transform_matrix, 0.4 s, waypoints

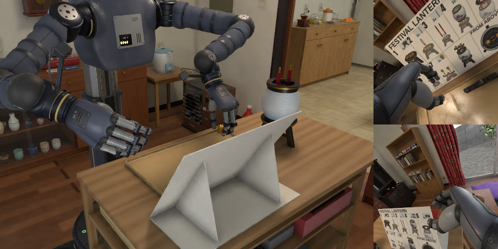R 655 -381 326, 18 86 -48, 98 -20 1, 34, tips 15 23 125, 21 71 125, 4 71 125, -12 72 122, -28 74 109. L 550 17 161, -2 -1 -100, -99 13 2, 37, tips 15 -20 124, 24 -72 125, 7 -73 125, -10 -40 66, -22 -39 59. Base. Camera 1157 -756 618, -64 65 -41, 71 70 1
right matrix: 0.089 0.979 0.181 0.655 0.476 -0.201 0.856 -0.381 0.875 0.010 -0.484 0.326; gripper: 0.034; thumb: 0.015 0.023 0.125; index: 0.021 0.071 0.125; middle: 0.004 0.071 0.125; ring: -0.012 0.072 0.122; little: -0.028 0.074 0.109
left matrix: -0.132 -0.991 -0.019 0.550 -0.991 0.132 -0.006 0.017 0.009 0.018 -1.000 0.161; gripper: 0.037; thumb: 0.015 -0.020 0.124; index: 0.024 -0.072 0.125; middle: 0.007 -0.073 0.125; ring: -0.010 -0.040 0.066; little: -0.022 -0.039 0.059
base: 0.000 0.000 0.000

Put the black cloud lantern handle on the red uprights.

right matrix: 0.089 0.980 0.180 0.655 0.475 -0.201 0.857 -0.381 0.875 0.010 -0.484 0.326; thumb: 0.015 0.022 0.125; little: -0.027 0.074 0.109
left matrix: -0.137 -0.991 -0.005 0.532 -0.991 0.137 -0.002 -0.079 0.003 0.005 -1.000 0.090; thumb: 0.015 -0.021 0.124; middle: 0.006 -0.073 0.125; ring: -0.010 -0.041 0.066; little: -0.021 -0.039 0.059
